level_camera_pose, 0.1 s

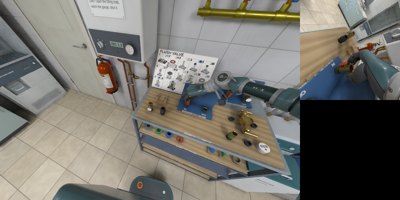R 249 481 428, 1 96 30, -100 -2 10, 20, tips 13 30 124, 25 64 125, 6 66 125, -10 43 56, -22 42 51. Base. Camera 1446, 0 75 66, 100 0 0
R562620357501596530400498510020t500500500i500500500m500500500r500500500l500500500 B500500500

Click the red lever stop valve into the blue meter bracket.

R562622357501596529400498509005t506535484i497483494m499482492
